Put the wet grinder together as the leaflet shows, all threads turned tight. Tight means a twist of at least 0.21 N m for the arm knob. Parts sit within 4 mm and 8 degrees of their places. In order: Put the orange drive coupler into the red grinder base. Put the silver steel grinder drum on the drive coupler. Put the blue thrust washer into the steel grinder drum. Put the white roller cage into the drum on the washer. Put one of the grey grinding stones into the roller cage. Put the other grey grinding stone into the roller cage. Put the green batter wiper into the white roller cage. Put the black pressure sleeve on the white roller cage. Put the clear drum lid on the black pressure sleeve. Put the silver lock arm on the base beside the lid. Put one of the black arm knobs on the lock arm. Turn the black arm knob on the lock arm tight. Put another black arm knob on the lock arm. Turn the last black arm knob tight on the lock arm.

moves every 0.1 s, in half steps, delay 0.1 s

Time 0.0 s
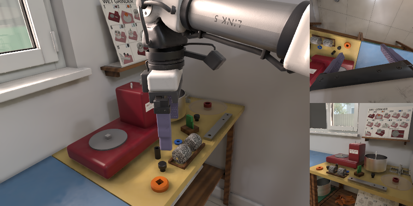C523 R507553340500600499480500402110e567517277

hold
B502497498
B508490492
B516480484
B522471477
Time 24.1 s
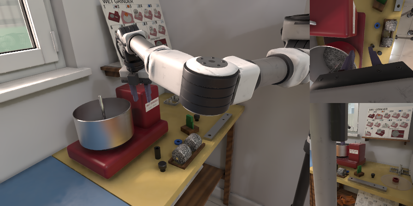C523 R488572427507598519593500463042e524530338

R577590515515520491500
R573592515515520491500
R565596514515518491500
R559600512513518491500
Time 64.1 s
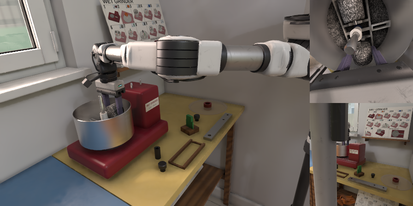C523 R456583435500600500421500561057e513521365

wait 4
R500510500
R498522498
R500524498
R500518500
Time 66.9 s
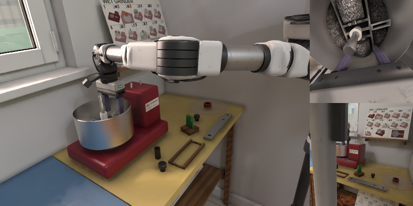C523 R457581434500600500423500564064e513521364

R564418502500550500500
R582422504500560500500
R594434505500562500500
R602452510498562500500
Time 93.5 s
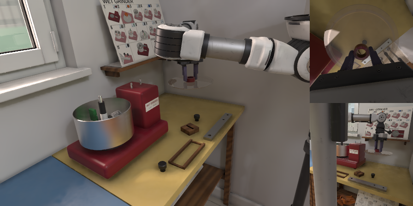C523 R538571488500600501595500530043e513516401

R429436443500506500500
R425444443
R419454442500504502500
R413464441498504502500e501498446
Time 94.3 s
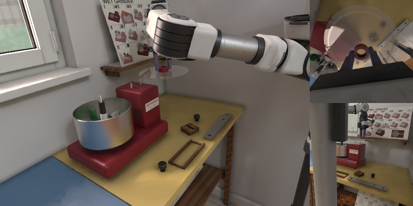C523 R505552463500600500597500524043e513511375

R407498441500504500500e510486461
R407500439500504500500e511480465
R408498437500504502500
R409500439500506502500
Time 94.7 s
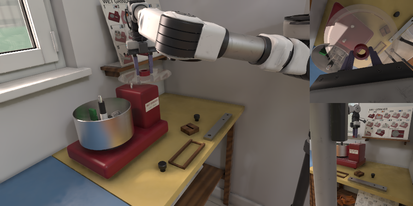C523 R486551451501600500598499520043e515510367

R409504439
R409506439500504500500
R410506437500504502500
R413506439498504502500
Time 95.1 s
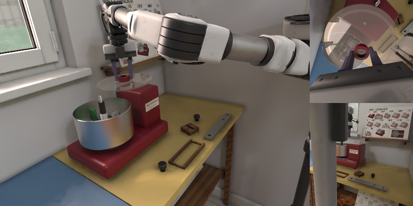C523 R467552437501600501599499517043e515511363

R421506446498504502500
R438504458500504502500
R459504470
R479502486
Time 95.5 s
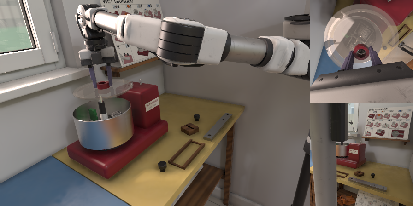C523 R451553426500600500599500514043e515513364

hold
R500498502
hold
hold
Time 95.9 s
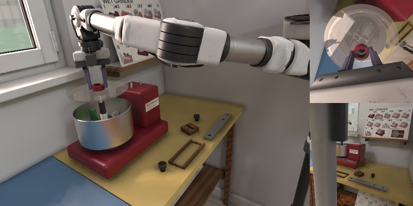C523 R448553424500600500599500514043e515513365

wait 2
R500514500
R500528500500500498500
R500530500
R500524502
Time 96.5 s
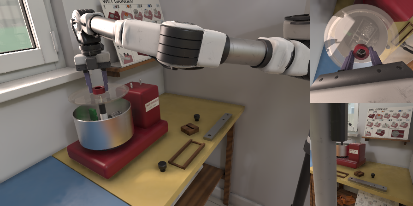C523 R448556424500600500599500514043e514514365

R500528500
R500538500
R500544500
R500542500
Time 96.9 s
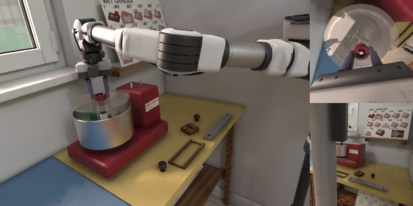C523 R448564424500600500599499514043e514518364

R500534498
R500522500
R502512500
hold
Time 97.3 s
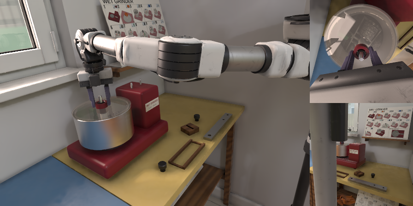C523 R448571424500600500599500514043e514521363

hold
hold
R500500500500500500513
hold
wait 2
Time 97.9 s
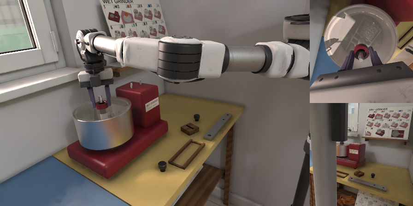C523 R448571424500600500599500514043e514522362

hold
hold
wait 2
R500476500
R504452500500502500500
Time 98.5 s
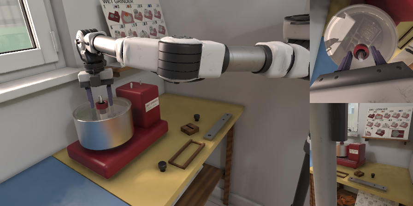C523 R449571424500600500599500514056e514522362

R526438504500506500500
R551440509500510500500
R579458510500514500500
R601482512500518498500
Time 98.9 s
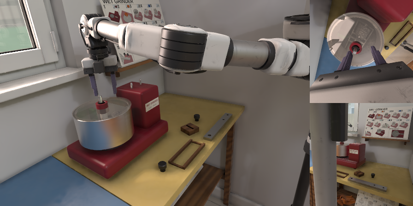C523 R456559425500600500600500509056e515516360

R611504515500518498500
R613516517500518498500
R613524517500518498500
R611530519500518498500e509516473
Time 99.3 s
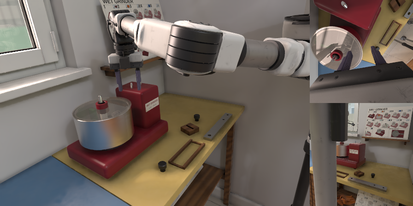C523 R478560429500600500600500495056e519515350

R608536523500518498500e504522482
R606542524500518498500
R604546528500518498500
R602550530500516498500
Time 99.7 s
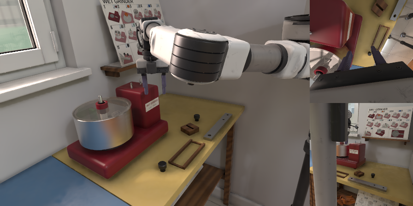C523 R501567433500600500598500482056e520518346

R597556533500518498500
R593560535500518498500
R591562537500518498500
R589564537500518500500
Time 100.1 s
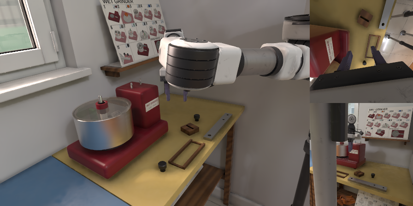C523 R520579441500600499595500470056e518522350

R587566539502518500500
R587566540502518498500
R587564540500518498500e479540570
R589564539500518500500
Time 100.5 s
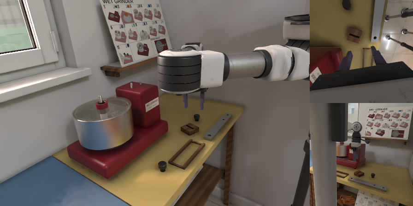C523 R538593449500600500591500458056e514528361

R589562539500516500500
R589560541500516500500
R587556540500518500500
R581552536500516500500
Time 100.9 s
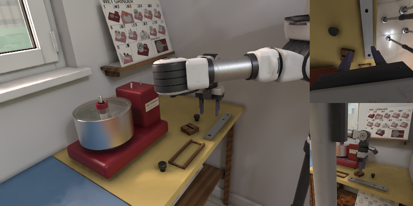C523 R557606458500600499585500447056e510536379

R564538528502512498500
R544526520502508498500
R523514510500504500500
R510504503500502500500
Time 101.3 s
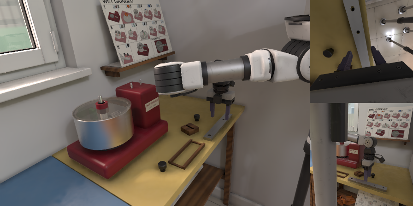C523 R569613464500600500580500440056e510541394

hold
R498498500
hold
hold
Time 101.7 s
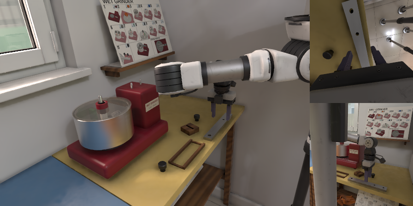C523 R569613464500600500580500440056e511542396

hold
R494514495
R489528491500502500500
R491540491
R494542495
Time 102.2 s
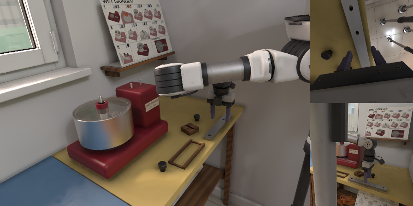C523 R568616463500600500580500439056e511543394

R496534498
R498522500
R500512500
hold
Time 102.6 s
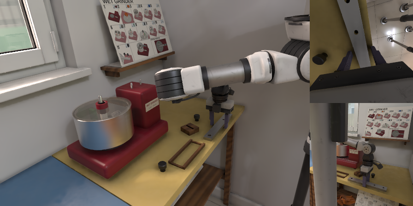C523 R567623462500600500579500439056e511546394

hold
R500500500500500500467
hold
hold
hold
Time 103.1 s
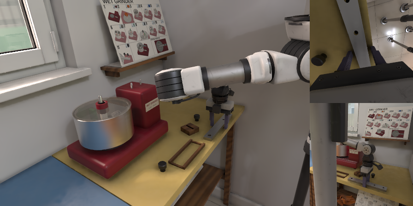C523 R567624462500600500579500439048e511546394

hold
hold
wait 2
R490478497e497492486
R476454494e495474473
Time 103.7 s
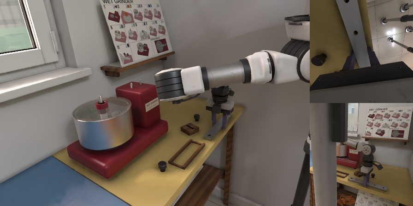C523 R567624462500600500579500439036e511546394

R455432490e494458457
R437420486e495452443
R425416483e498448434
R421418482
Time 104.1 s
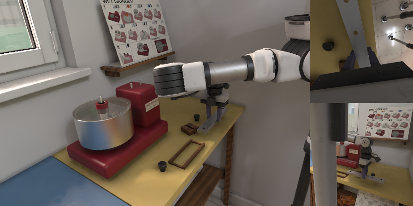C523 R558611460500600500579500439036e510539385

R417422482
R416422480
R416422480
R416424478
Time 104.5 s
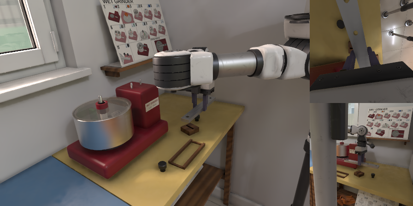C523 R542595456501600500579500439036e511529371

R414426478
R412428477
R412428477
R412430479e510480475
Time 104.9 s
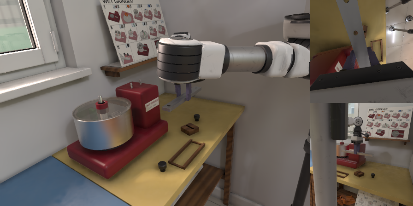C523 R524579451501600500579499439036e514521361

R410432479
R408436479
R403442483
R399450488
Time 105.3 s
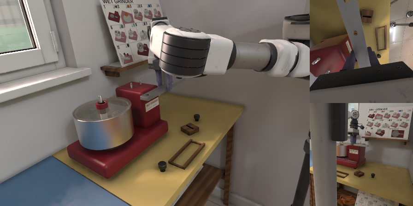C523 R505565446501600500579499439036e516517357

R394458496
R391468502500498502500
R393480508
R399490510
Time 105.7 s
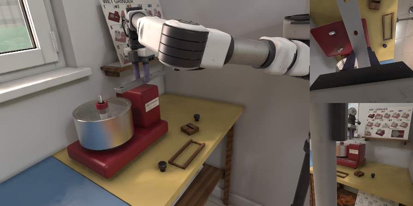C523 R483556444501600500579499439036e515514362

R420496512
R445500511
R471502505
hold
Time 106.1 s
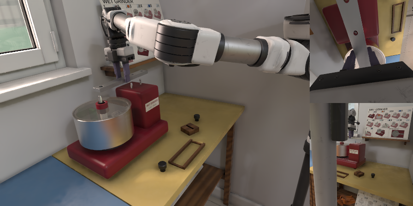C523 R466555446501600500580499439036e513514371

hold
hold
hold
R500512500
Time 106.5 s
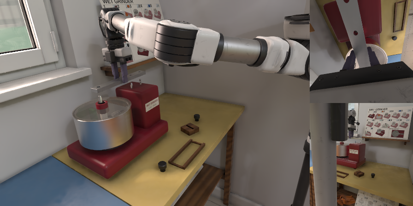C523 R465556446501600500580500440036e513514372

R498526500500502500500
R498530498
R500524498
R500520500
